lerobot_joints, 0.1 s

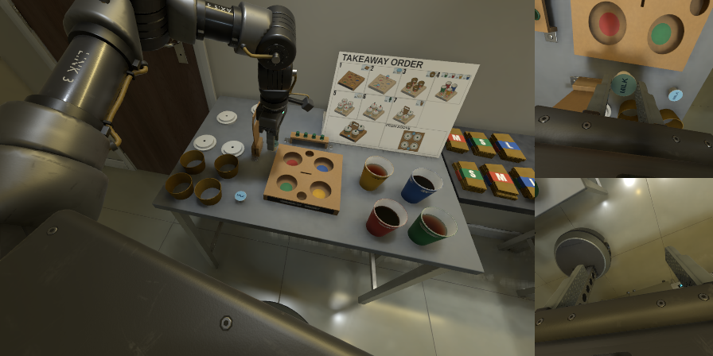R joints -1 131 -4 125 -60 30 132, 337 -505 1061, 0 0 -100, 0 -100 0, 110. L joints 109 22 -117 91 -70 17 -107, 566 200 930, 0 0 -100, -100 -8 0, 34. Torso joints 690. Base. Head 23 53. Camera 117 30 1378, 56 24 -79, 39 -92 0
{"right_j1.pos": -1.3, "right_j2.pos": 131.3, "right_j3.pos": -4.2, "right_j4.pos": 124.6, "right_j5.pos": -59.7, "right_j6.pos": 29.9, "right_j7.pos": 131.8, "right_grip.pos": 100, "left_j1.pos": 109.1, "left_j2.pos": 21.6, "left_j3.pos": -117.3, "left_j4.pos": 91.4, "left_j5.pos": -69.7, "left_j6.pos": 17.4, "left_j7.pos": -106.6, "left_grip.pos": 31, "t1.pos": 689.8, "forward.pos": 0.0, "left.pos": 0.0, "turn_left.pos": 0.0, "pan.pos": 22.9, "tilt.pos": 52.7}

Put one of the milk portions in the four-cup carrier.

{"right_j1.pos": -1.1, "right_j2.pos": 131.2, "right_j3.pos": -4.2, "right_j4.pos": 124.7, "right_j5.pos": -59.7, "right_j6.pos": 29.9, "right_j7.pos": 131.8, "right_grip.pos": 100, "left_j1.pos": 106.5, "left_j2.pos": 14.7, "left_j3.pos": -117.1, "left_j4.pos": 80.3, "left_j5.pos": -70.0, "left_j6.pos": 19.4, "left_j7.pos": -103.9, "left_grip.pos": 28, "t1.pos": 689.8, "forward.pos": 0.0, "left.pos": 0.0, "turn_left.pos": 0.0, "pan.pos": 22.8, "tilt.pos": 52.7}
